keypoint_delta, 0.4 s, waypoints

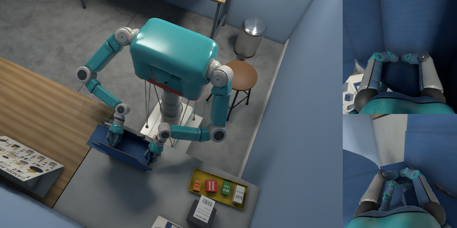R -309 1386 479, -31 52 -80, 79 61 9, 0, tips 0 -6 122, 7 0 122, 0 8 122, -7 0 122. L -88 1412 405, -38 79 -48, -41 33 85, 18, tips 0 14 119, 13 0 118, 0 -17 119, -18 0 119. Base. Camera 1435, 2 90 44, 100 -2 0

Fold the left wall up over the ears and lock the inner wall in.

R498521501499497499492492498t500529474i463499460m500462460r539500458 L499501498507494482492506514t500496499i495500499m500508498r505500499 B500500500
